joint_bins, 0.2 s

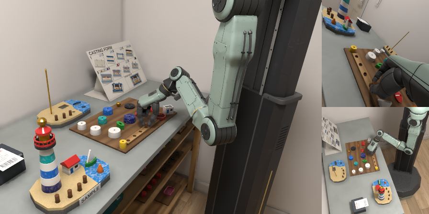R joints 102 -8 117 38 -94 -64, 141 -363 44, 5 -3 -100, 86 -50 6, 0, tips 19 42 148, 22 69 150, 8 52 87, -13 49 77. Torso joints 702. Base. Camera 692 549 634, -51 -74 -43, -84 54 6

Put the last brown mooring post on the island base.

128 129 130 128 126 129 0 128 129 128 128 127 128 128 128 126 128 128 127 128 128 128 128
